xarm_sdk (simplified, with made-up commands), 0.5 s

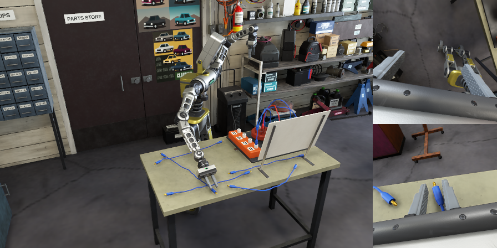R 422 -781 39, 66 -55 -51, -64 -76 0, 28. L 325 360 520, 0 0 -100, 0 -100 0, 110. Base. Camera 904 -2089 1151, -39 80 -45, 91 42 -4
right.set_servo_cartesian([421.9, -781.4, 39.3, -179.5, -59.6, -40.6])
right.set_gripper_position(213)
left.set_servo_cartesian([325.3, 359.7, 520.2, 180.0, 0.0, 0.1])
left.set_gripper_position(850)
base.move(0.0, 0.0, 0.0)

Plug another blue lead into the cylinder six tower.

right.set_servo_cartesian([421.1, -781.3, 15.9, -180.3, -59.9, -40.2])
left.set_servo_cartesian([325.4, 359.5, 520.2, 180.0, 0.0, 0.0])
